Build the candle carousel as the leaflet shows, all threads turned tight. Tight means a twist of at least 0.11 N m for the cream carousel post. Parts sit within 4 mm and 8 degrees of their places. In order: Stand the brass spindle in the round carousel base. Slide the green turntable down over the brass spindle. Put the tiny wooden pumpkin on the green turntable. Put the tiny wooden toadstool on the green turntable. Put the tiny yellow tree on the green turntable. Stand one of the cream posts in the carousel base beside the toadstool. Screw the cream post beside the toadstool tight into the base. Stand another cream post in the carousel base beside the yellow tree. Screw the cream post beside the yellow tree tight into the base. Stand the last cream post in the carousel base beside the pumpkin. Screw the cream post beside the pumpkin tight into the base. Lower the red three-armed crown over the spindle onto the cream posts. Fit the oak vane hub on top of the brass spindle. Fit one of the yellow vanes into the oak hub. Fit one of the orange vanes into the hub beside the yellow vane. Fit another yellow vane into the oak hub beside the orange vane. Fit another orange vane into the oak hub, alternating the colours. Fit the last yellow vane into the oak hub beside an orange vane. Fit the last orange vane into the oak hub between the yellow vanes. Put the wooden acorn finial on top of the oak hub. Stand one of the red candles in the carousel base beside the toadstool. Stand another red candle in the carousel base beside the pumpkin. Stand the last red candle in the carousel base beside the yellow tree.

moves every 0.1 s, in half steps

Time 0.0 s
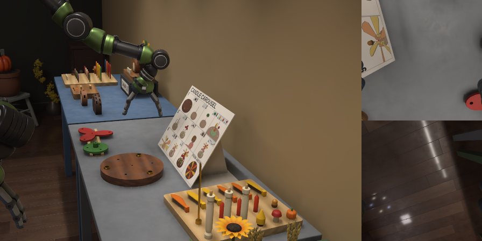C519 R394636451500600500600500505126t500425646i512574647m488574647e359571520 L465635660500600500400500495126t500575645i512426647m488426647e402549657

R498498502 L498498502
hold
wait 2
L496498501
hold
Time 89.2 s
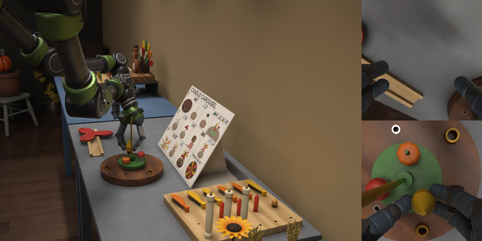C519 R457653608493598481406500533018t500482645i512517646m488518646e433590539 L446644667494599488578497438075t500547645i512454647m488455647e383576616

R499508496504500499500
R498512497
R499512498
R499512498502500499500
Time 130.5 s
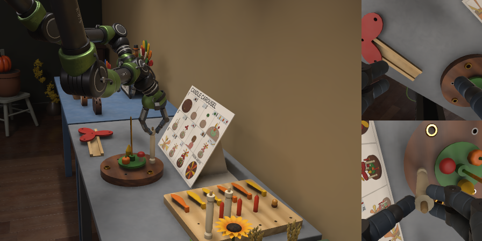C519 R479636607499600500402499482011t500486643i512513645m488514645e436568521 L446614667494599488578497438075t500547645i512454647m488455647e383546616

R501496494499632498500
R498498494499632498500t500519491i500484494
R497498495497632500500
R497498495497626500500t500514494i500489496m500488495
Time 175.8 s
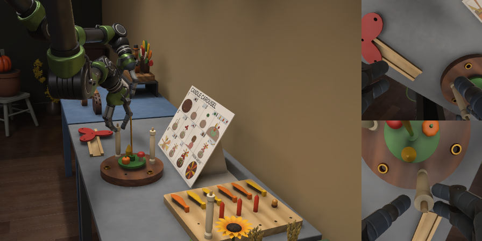C519 R446635614500600499430499428024t500478645i512520646m488520647e428570517 L446614667494599488578497438075t500547645i512454647m488455647e384546616

R499498498503392500500t500507497i500494498m500494498
R499498498503436500500t500501500i500499500m500499500
R499500496503500500500t500509497i500494498m500494498
R500500497500562500500t500516494i500488496m500488496
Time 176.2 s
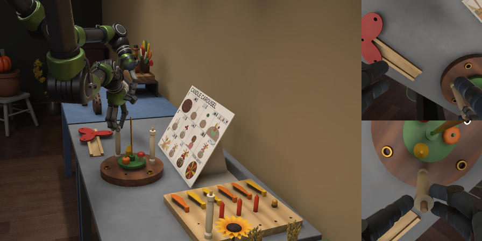C519 R446635613500600500453499412015t500484644i512516645m488516646e429571512 L446614667494599488578497438075t500547645i512454647m488455647e383546616

R500498497500604500500t500525488i500481493m500481492
R503498498499622498500t500522488i500484493
R502496496500630497500t500521490i500484494m500483493
R501496494500632497500t500519491i500485494m500484494
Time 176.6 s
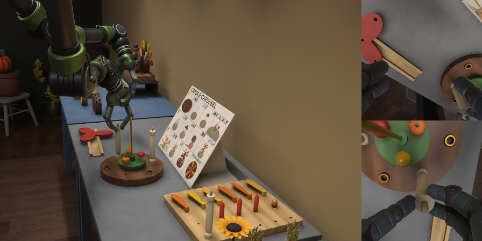C519 R446636613499600500406499467011t500486643i512514645m488514645e427569520 L446614667494599488578497438075t500547645i512454647m488455647e383546616

R501496494500632497500t500518492m500485494
R501496494499632498500t500518492i500486495
R498498494499632498500t500517493i500487495m500486495
R499498496499624498500t500509497i500493498m500493498
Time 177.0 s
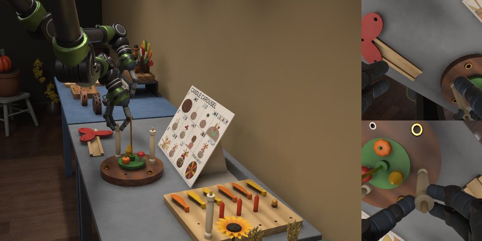C519 R446636613499600500411499546011t500486643i512514645m488514645e427563534 L446614667494599488578497438075t500547645i512454647m488455647e383546616

R498498497499610498500t500500499i500499500m500499500
R498498497499580498500t500501500i500499500m500499500
R498500497500546500500i500499500m500499500
R500500497
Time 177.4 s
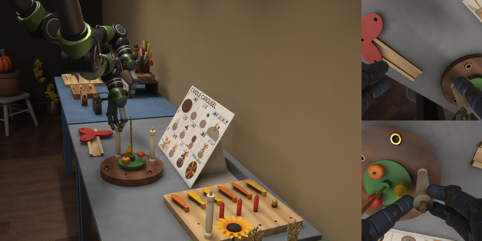C519 R446636613500600500441500580014t500483644i512514645m488515646e429557543 L446614667494599488578497438075t500547645i512454647m488455647e383546616

hold
Rm500499499
Rt500503498i500499499
R500500497500482500500t500501498i500502499m500501499
R500500497500452500500m500501499
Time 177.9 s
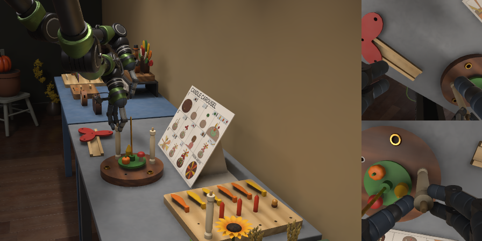C519 R446636613500600500439500579014t500484643i512515645m488515645e430557543 L445614667494599488578497438075t500547645i512454647m488455647e383546616

R500498497500420500500t500500499m500502500
R500496497500394500500i500501500m500501500
R502496496500378500500
R500496497500370500500
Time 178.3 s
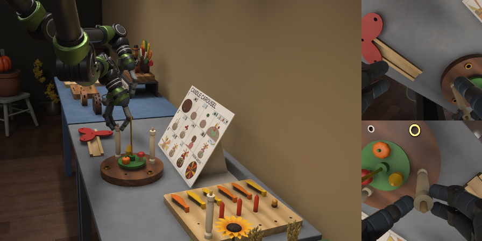C519 R446636613499600500405499532017t500483643i512517645m488517645e427563533 L446614667494599488578497438075t500547645i512454647m488455647e383546616

R502498499502368499500
R503498500502368499500t500501500
R501498502502370499500
R501498502502370499500
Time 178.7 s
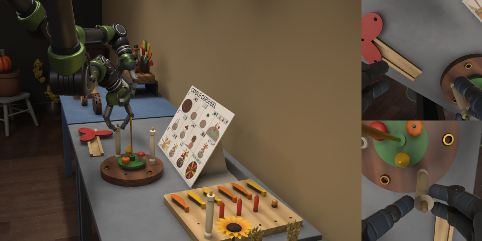C519 R446635613499600499412499453017t500483643i512517645m488517645e427569519 L446614667494599488578497438075t500547645i512454647m488455647e383546616

R498498501502378499500t500498501i500501501m500500501
R499500498503390500500t500507498i500494499m500494498
R499500498503436500500t500516494i500487496m500486496
R500500497503502500500t500522490i500481493m500481493
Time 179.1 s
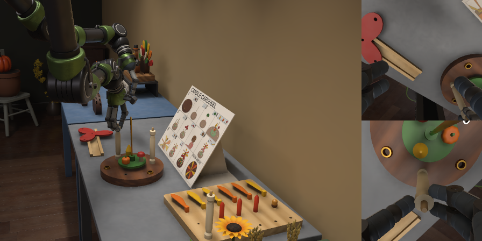C519 R446636614500600499459499409013t500485643i512515645m488515645e429571512 L446614667494599488578497438075t500547645i512454647m488455647e383546616

R499500496500562500500t500520490m500483493
R502498496500602500500t500521490i500482493m500482493
R502498496499622498500i500484494
R502498496500630497500t500520490m500483493
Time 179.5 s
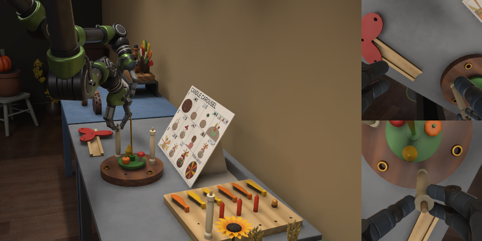C519 R446636613499600499420498440011t500486643i512514645m488514645e428570517 L446614667494599488578497438075t500547645i512454647m488455647e383546616

R501498494500632497500t500519491
R501498494500632497500i500485494m500484494
R501498494499632498500t500518492i500486494m500485494
R498498494499632498500
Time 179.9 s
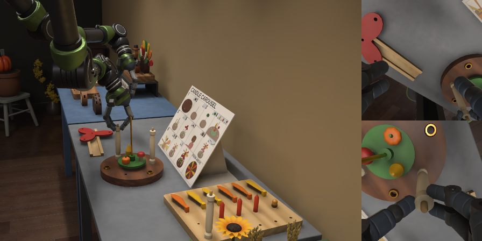C519 R446636613499600500401499517011t500486643i512514645m488514645e427564530 L446614667494599488578497438075t500547645i512454647m488455647e383546616

R498498494499624498500t500509496i500493497m500492497
R499500496499610498500t500501500i500499500m500499500
Rt500499500i500501500m500501500
R499500498500498500500t500499500i500502500m500502500
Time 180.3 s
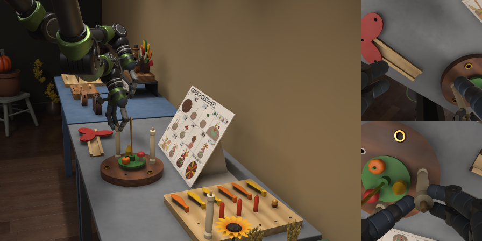C519 R446636613500600500433500574014t500484643i512515645m488515645e429558542 L446614667494599488578497438075t500547645i512454647m488455647e383546616

R499500498500436500500i500501500
R500498497500396500500
R502496496500378500500
R503496498500370500500t500501499
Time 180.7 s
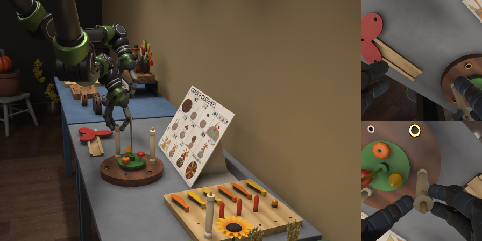C519 R446636613499600500405499532016t500483643i512516645m488516645e427563533 L445614667494599488578497438075t500547645i512454647m488455647e383546616

R503496500502368499500
R503498500502368499500m500499500
R501498502502370499500
R500498500502370499500t500501500
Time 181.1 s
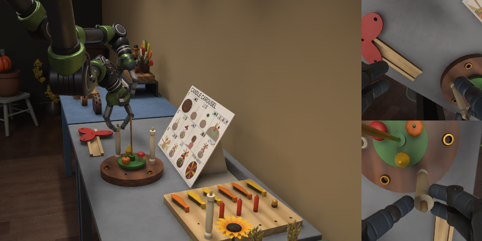C519 R446636613499600499412499453016t500483643i512516645m488516645e427569519 L446614667494599488578497438075t500547645i512454647m488455647e383546616

R498498501502378499500t500498501
R499500498503390500500t500504500i500494499m500495499
R499500498503436500500t500513495i500488496m500489496
R500500497503500500500t500522490i500481493m500482493
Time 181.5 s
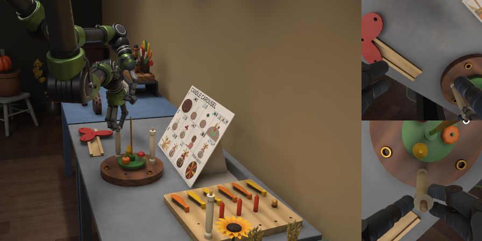C519 R446636613500600499459499409013t500484643i512515645m488514645e429571512 L446614667494599488578497438075t500547645i512454647m488455647e383546616

R500500497500562500500m500483493
R503498498500602500500t500521490i500482492m500482492
R503498498502622499500t500520491i500483493m500483493
R503496498500630497500t500519491i500484493m500484493
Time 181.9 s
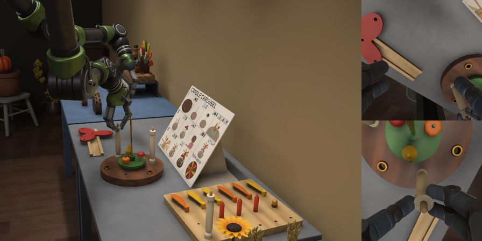C519 R446636613499600499420499440011t500485643i512513645m488513645e428570517 L446614667494599488578497438075t500547645i512454647m488455647e384546616

R502496496500632497500t500518492m500484494
R501498494499632498500i500484494m500485494
R501498494499632498500i500485494
R500498493500632500500t500517492
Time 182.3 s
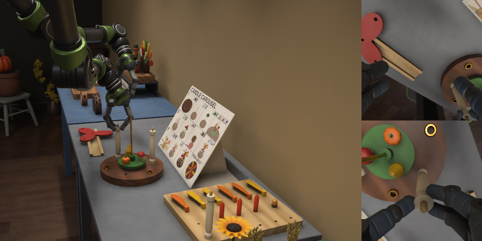C519 R446636613499600500401499517011t500485643i512514645m488513645e427564530 L446614667494599488578497438075t500547645i512454647m488455647e383546616

R498498494499624498500t500509496i500492497m500492497
R498498494499610498500t500501500i500499500m500499500
R498498497t500499500i500501500m500501500
R500500497500500500500t500499500i500502500m500502500
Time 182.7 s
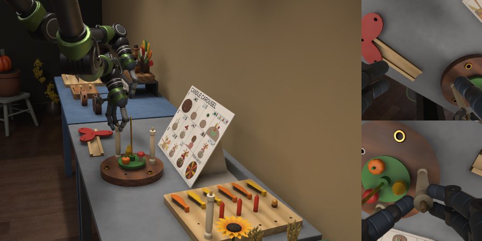C519 R446636613500600500433500574014t500483643i512515646m488514645e429558542 L446614667494599488578497438075t500547645i512454647m488455647e383546616

R500500497500438500500
R502498496500396500500
R502496496500376500500
R502496499500370500500
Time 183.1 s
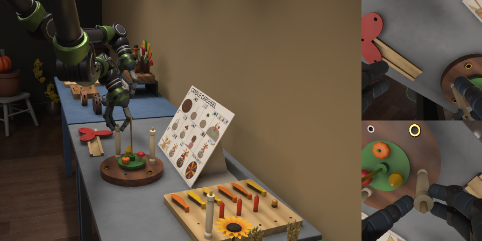C519 R446636613499600500405499532016t500483643i512516646m488516645e427563533 L445614667494599488578497438075t500547645i512454647m488455647e383546616

R503498500502368499500
R503498500502368499500
R501498502502368499500
R501498502502370499500m500499500
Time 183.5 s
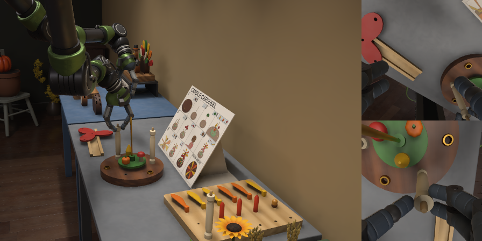C519 R446636613499600498412499453016t500483643i512516646m488516645e427569520 L446614667494599488578497438075t500547645i512454647m488455647e383546616

R498498501503376500500t500499501i500499500
R500498500504390499500t500504499i500495499m500495499
R499498498506436501500t500512495i500489496m500489496
R499500498503502500500t500521490i500482493m500483493
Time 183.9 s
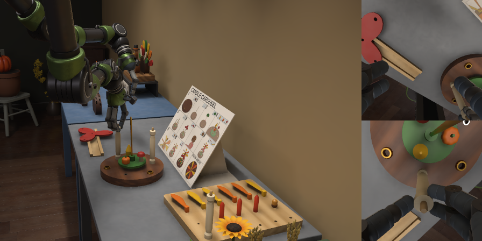C519 R446636613501600499460500409013t500484643i512514645m488515645e429571512 L446614667494599488578497438075t500547645i512454647m488455647e383546616

R500498497501562502500t500521490i500483492m500482492
R502498499500602500500t500518493i500486495m500484494
R502496499502622499500
R500496497502630499500
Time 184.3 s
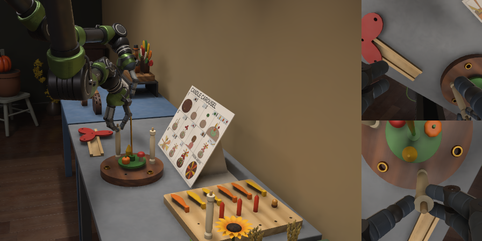C519 R446636613499600499420499440011t500485643i512513645m488514645e428570517 L446614667494599488578497438075t500547645i512454647m488455647e384546616

R502496496502632499500t500518492i500485494m500483493
R501498494500632500500
R501498494499632498500t500515493i500487495m500485494
R499498496499632498500t500514494i500488495m500486494
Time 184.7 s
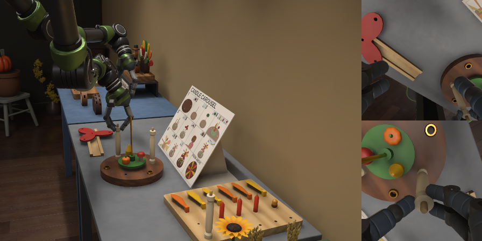C519 R446636613499600500401499517011t500485643i512513645m488514645e427565530 L445614667494599488578497438075t500547645i512454647m488455647e383546616

R499498496499624498500t500507498i500494498m500493498
R498500497498610501500t500501500i500499500m500499500
R498500497498582501500t500500499i500499500m500499500
R499500498498546501500t500501500i500499500m500499500
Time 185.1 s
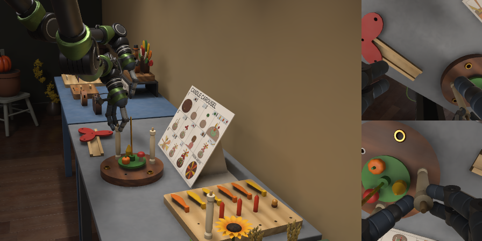C519 R446636613500600500434500575013t500484644i512514646m488515646e429558542 L445614667494599488578497438075t500547645i512454647m488455647e383546616

Ri500499500
hold
Rt500503499m500499499
Ri500499499
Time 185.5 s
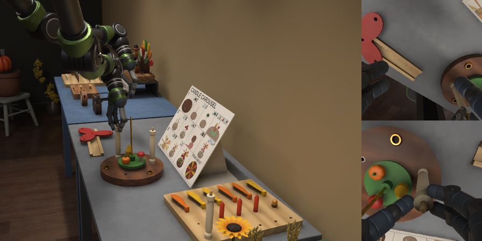C519 R446636613501600500441501580014t500484644i512514646m488515646e430557544 L445614667494599488578497438075t500547645i512454647m488455647e383546616

R500500497501484502500t500500498i500502499m500501499
R500500497501454502500m500502499
R500500497501422502500
R502498496501394502500i500501500
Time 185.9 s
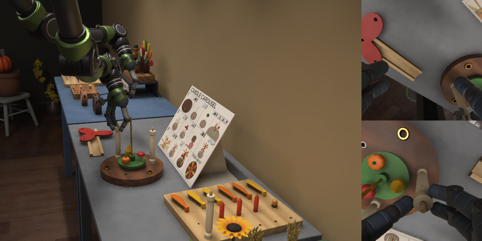C519 R446636613499600500418499558017t500483642i512516645m488517645e429559540 L446614667494599488578497438075t500547645i512454647m488455647e383546616

R502496496500378500500
R502496499502370499500t500495502i500503501m500503501
R502498499500368497500t500498502i500500501m500500501
R502498499502368499500t500502501i500497500m500497500
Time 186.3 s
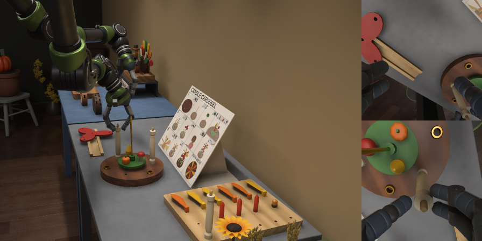C519 R446636613499600499402499481021t500480644i512518646m488518646e427566526 L445614667494599488578497438075t500547645i512454647m488455647e383546616

R500498500500370500500t500508498i500494498m500493498
R501498502502370499500t500498502i500504501m500503501
R500500503502378499500t500497502i500503501m500503501
R500500500504390499500i500503501m500504502
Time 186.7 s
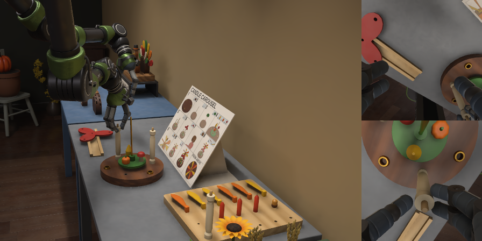C519 R446636614500600498444499417021t500481645i512518646m488518646e428570515 L446614667494599488578497438075t500547645i512454647m488455647e384546616

R499500498503436500500t500508497i500493498m500494498
R499500496503502500500t500519492i500484495m500485495
R499500496500562500500t500502500i500498500m500498500
R500498497500602500500t500504499i500497499m500497499
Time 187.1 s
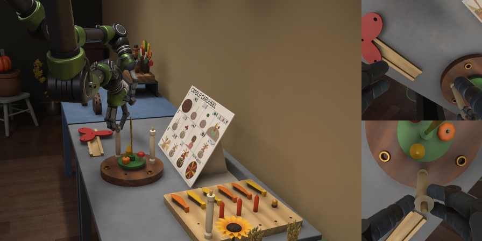C519 R446636613500600499440499420014t500484644i512515646m488516646e428571513 L446614667494599488578497438075t500547645i512454647m488455647e383546616

R502496499500622500500t500513494i500491496m500490496
R502498496502630499500t500519490i500487494m500485494
R502496496500632497500t500517492i500489495m500488495
R501496494499634498500t500515494i500489496m500487496
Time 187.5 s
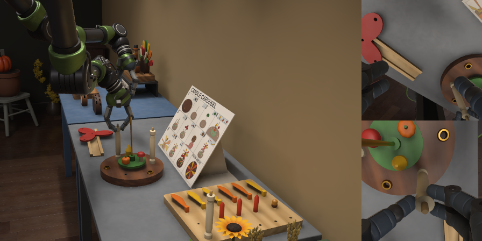C519 R446636613499600500401499486011t500486643i512514645m488515645e427568523 L446614667494599488578497438075t500547645i512454647m488455647e383546616

R499496496499634498500
R498496494499634498500
R498496494497624500500t500508497i500494498m500494498
R498498497497610500500t500500499i500501500m500501500
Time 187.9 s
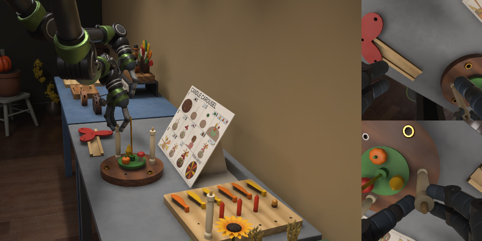C519 R446636613499600501421499561012t500485644i512514645m488515646e428561537 L446614667494599488578497438075t500547645i512454647m488455647e383546616

Rt500499500
R499498498497500500500t500499500i500502500m500502500
R500498497498438501500
R500496497500398500500
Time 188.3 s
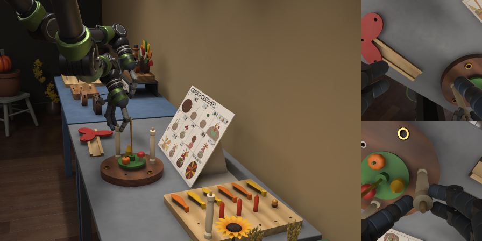C519 R446636613499600500418500557017t500483644i512516645m488517646e428559540 L446614667494599488578497438075t500547645i512454647m488455647e383546616

R502496496500378500500t500501499
R503496498500372500500
R502498499500370500500
R501498502502368499500
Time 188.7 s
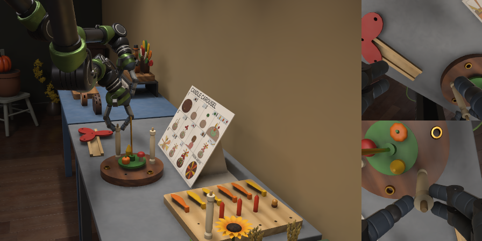C519 R446636613499600499402499482017t500483643i512517645m488517646e427566527 L445614667494599488578497438075t500547645i512454647m488455647e383546616

R500498500502368499500
R500498500502368499500
R500500500502378499500t500498501
R500500500503392500500t500503500i500497500m500496499
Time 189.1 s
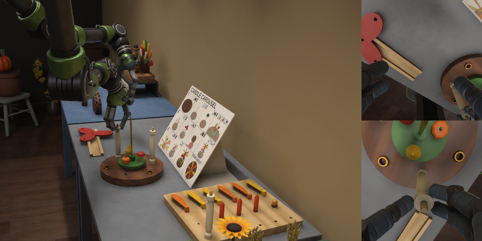C519 R446636613500600498444498417017t500482644i512517645m488517646e428570515 L446614667494599488578497438075t500547645i512454647m488455647e383546616

R499500498504436499500t500511496i500491497m500490497
R500498497503500500500t500520491i500484494m500483494
R500498497500562500500t500521489i500482492m500482492
R502498499500602500500t500521490i500483493m500482493
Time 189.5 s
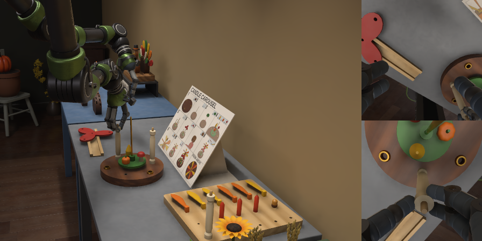C519 R446636613499600499440499420011t500486643i512514645m488514645e429571513 L446614667494599488578497438075t500547645i512454647m488455647e383546616

R503496498499622498500t500519491i500484494m500483493
R502496496500630497500i500485494m500484493
R501496494500634497500t500518492m500484494
R501496494500634497500t500517492i500486494m500485494
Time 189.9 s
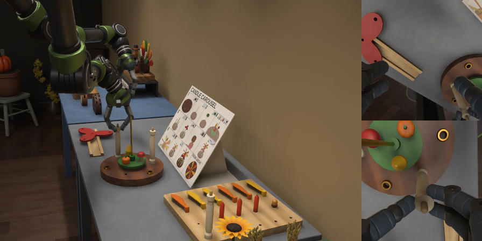C519 R446636613499600500401499487011t500486643i512514645m488514645e427567523 L446614667494599488578497438075t500547645i512454647m488455647e383546616

R501496494499632498500t500517493i500486495
R500496493499632498500t500516493i500487495m500486494
R498496494497624500500t500508497i500493498m500493498
R499498496497610500500t500500499i500499500m500499500
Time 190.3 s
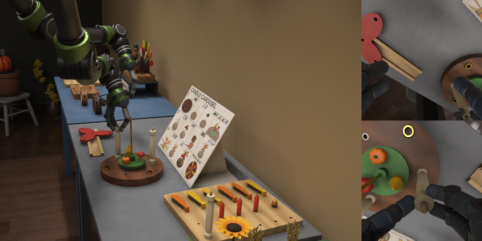C519 R446636613499600501421499561012t500485643i512514645m488514646e428561537 L446614667494599488578497438075t500547645i512454647m488455647e383546616

R498498497t500499500i500501500m500501500
R500498497497500500500t500499500i500502500m500502500
R500498497500440500500
R502498496500398500500
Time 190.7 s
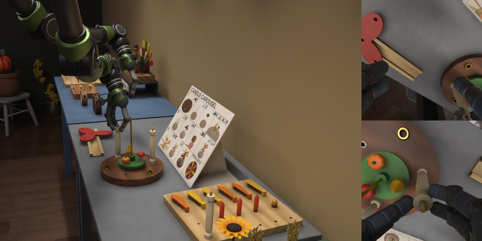C519 R446636613499600500418499558016t500483643i512516646m488516646e429559540 L446614667494599488578497438075t500547645i512454647m488455647e383546616

R502498496500378500500
R500496497500370500500
R502498499500368500500
R503498500502368499500t500501499
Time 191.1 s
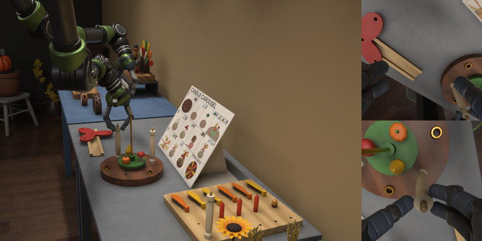C519 R446636613499600499402499481017t500483643i512516646m488516646e427566526 L445614667494599488578497438075t500547645i512454647m488455647e383546616

R501498502502370499500
R500498500502370499500
R498498501502378499500t500497502i500500501
R499500498503390500500t500502500i500496499m500496499
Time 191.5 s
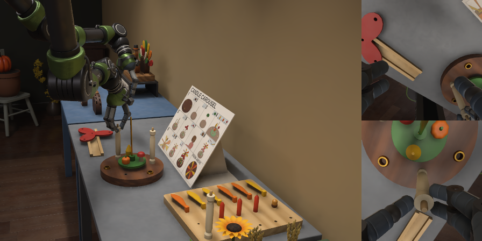C519 R446636614500600498444498417018t500482644i512517646m488517646e428570515 L446614667494599488578497438075t500547645i512454647m488455647e383546616

R499500498504436499500t500510497i500490497m500490497
R500500497503500500500t500520491i500483493m500484494
R502498496500562500500t500521490i500481492m500482493
R503498498500602500500t500521490
